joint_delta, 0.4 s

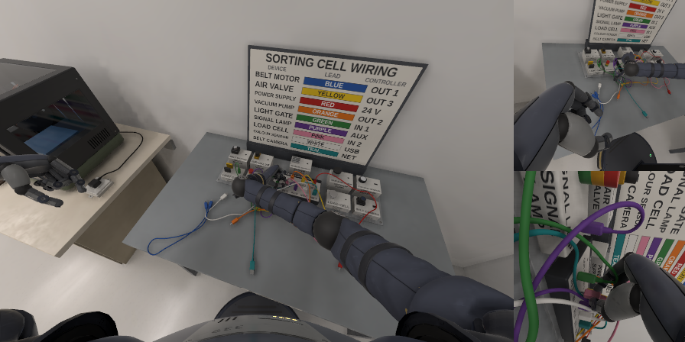R joints 43 -3 -70 54 -24 -102 42, 579 -118 870, -6 -84 -53, 99 -12 8, 1, tips 15 36 124, 16 59 125, 7 45 64, -10 42 57, -22 42 52. L joints 49 106 -58 101 148 -73 -15, 341 411 1156, -41 -64 -65, -91 35 22, 17, tips 15 -25 124, 15 -70 126, 6 -43 74, -10 -40 66, -21 -39 60. Torso joints 790. Base. Head 0 50. Camera 126 1 1496, 64 0 -77, 0 -100 0

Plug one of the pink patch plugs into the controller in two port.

R508497459472540510536499t503522492i504479491m500500499r500501499l500500500 L500498502500498500503500t500500500i500500500m500500500r500500500l500500500 B500500500
